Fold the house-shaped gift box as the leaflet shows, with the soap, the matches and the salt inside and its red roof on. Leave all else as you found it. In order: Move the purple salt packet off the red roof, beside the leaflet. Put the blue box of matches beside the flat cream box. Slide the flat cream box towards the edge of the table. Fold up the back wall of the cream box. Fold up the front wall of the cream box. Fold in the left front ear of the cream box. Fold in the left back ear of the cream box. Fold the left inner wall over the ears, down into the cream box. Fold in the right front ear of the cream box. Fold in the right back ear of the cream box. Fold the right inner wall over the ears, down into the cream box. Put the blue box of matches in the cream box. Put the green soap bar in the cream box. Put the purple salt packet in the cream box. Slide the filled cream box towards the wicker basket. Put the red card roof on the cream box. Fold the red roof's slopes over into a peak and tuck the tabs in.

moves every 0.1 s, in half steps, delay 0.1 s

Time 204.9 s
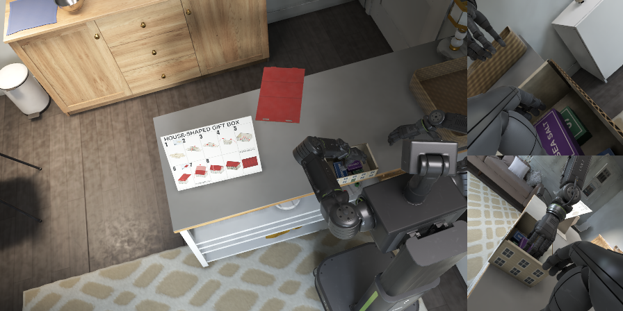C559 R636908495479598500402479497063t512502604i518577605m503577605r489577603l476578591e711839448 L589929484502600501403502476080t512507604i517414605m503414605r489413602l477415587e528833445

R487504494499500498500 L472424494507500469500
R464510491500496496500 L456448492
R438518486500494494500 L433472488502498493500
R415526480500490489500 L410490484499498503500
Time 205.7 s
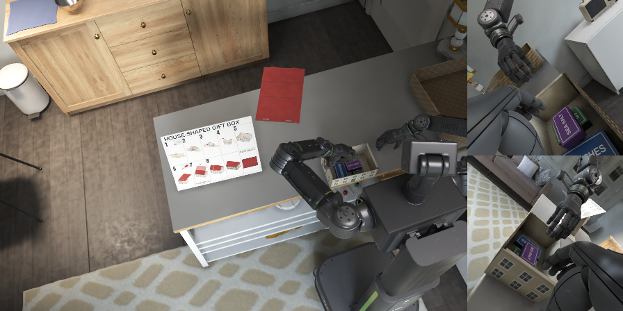C559 R621913492485599498401485491063t512502604i518577605m503577605r489577603l476578591e703844455 L572915481515599504404515475080t512507604i517414605m503414605r489413602l477415587e505827435

R431520482 L421508484497498510500
R459512488 L451506489
R480506493501498497500
hold
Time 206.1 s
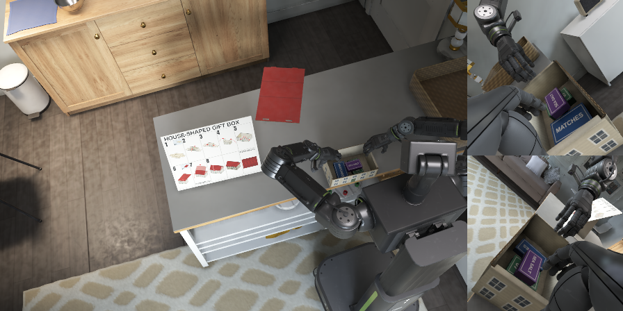C559 R609916489490600498401490487063t512502604i518577605m503577605r489577603l476578591e695847461 L558916478510599503404510473080t512507604i517414605m503414605r489413602l477415587e499825431

L497500499500500500500
hold
hold
R500520496500500496500t500506500i500495500m500495500r500495500l500495501 L502520495500500504500t500492500i500506500m500506500r500506500l500501500
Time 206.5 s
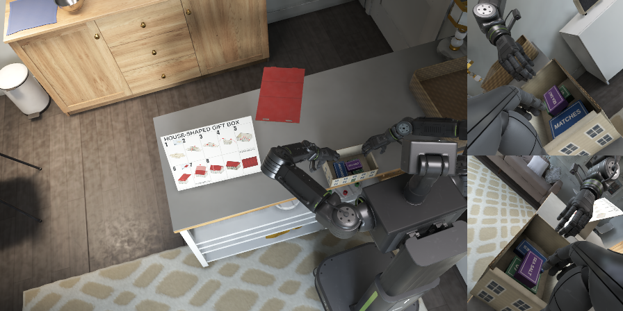C559 R609916489491600499401491487063t512502604i518577605m503577605r489577603l476578591e694847462 L557916478509600503404510473080t512507604i517414605m503414605r489413602l477415587e499824430

R501536491501500491500t500511500i500490500m500489500r500490500l500489501 L505538491497500510500t500487500i500512500m500511500r500512500l500505503
R503550490502500488500t500512500i500489500m500488500r500489500l500488501 L505550491496500512500t500487500i500511500m500512500r500513500
R501550491502500488500t500511500i500489500m500489500r500489500l500494500 L503552492496500512500t500487500i500511500m500512500r500512500l500503502
R500550496502500488500t500503500i500499500m500499500r500495500l500497500 L502548495497500510500t500487500i500512500m500512500r500512500l500503502
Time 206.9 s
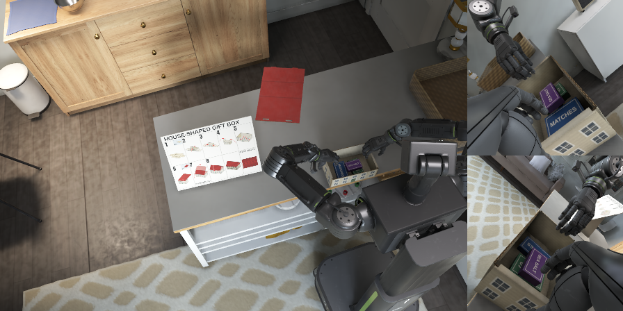C559 R609920488494600499401494487044t512511605i518568606m504568606r489568603l477568592e693849462 L557920477506600502404506473058t512495604i517425605m503424605r489424602l477419589e501826432

R499544496503500490500t500499500i500498500m500498500 L501544497497500510500t500495500i500511500m500512500r500511500l500508502
R499532496t500502500i500497500m500497500r500498500l500497500 L501532497t500497500i500505500m500505500r500505500l500510502
Rt501504499m500497499 L501520497500500504500t500498500i500503500m500504500r500504500l500510501
Rt500502500m500498500 Lt500497500
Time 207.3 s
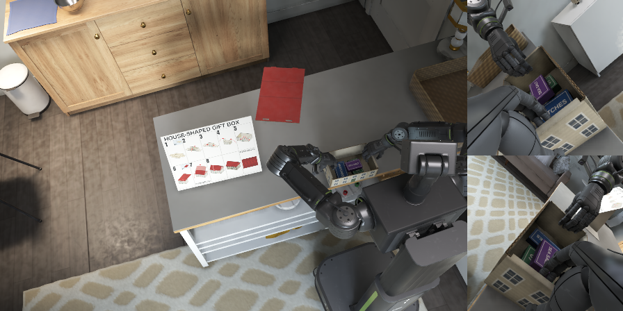C559 R609927488499600500401499486036t512515605i517563606m504563606r489563603l476564592e690851463 L557927477501600500404501473036t512486604i517438606m503438605r489437602l477427592e505829434

R499504498t500502500i500498500m500499500 Lt500501500m500501500l500505500
Rt500506499i500496499m500498500 L499502498t501496500i500504500m500501500l500505500
Rt500501500i500500499m499500500 Lt500499500i500501500l500502500
Rt500501500i500497500m500497500r500496500l500498500 Lt500497500i500502500m500501500r500504500l500505500
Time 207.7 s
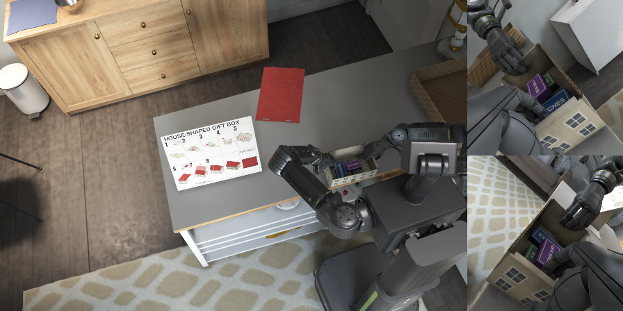C559 R609928488500600500401500486028t513519604i517559605m504560605r489561603l476563592e690851463 L557927477500600500404500473032t513484604i517440606m503439605r489439602l477435592e505829435

Rt500503501i500497501m500495500r500494500l500495500 Li500503500m500502500r500502500l500502500
Rm500495500r500494500 Lt500496500i500506500m500505500r500505500l500505500
Rt500504500i500495500m500495500r500494500l501495500 Lt500496500i500506500m500505500r500505500l500505500
Rt500505500i500493500m500495500r500494500l501494500 Lt500496500i500506500m500505500r500505500l500505500
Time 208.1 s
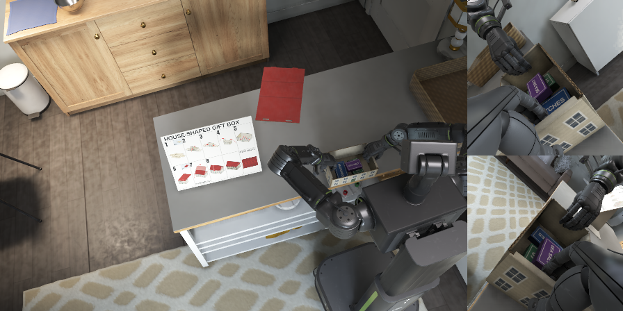C559 R609928488500600500401500486021t513522605i517556606m503556605r489556603l476559592e690851463 L557927477500600500404500473025t513481604i517444606m503442605r489442602l477439592e505829435

Rt500505500i500493500m500495500r500494499l500494500 Lt500496500i500506500m500505500r500505500l500505500
Rt500505500i500494500m500495500l500494500 Lt500496500i500506500m500505500r500505500l500505500
Rt500505500i500493500m500495500r500499499l500494500 Lt500496500i500507500m500505500r500505500l500505500
Rt500505500i500498500m500499500l500494500 Lt500495500i500501499m500505500r501500500l500505500
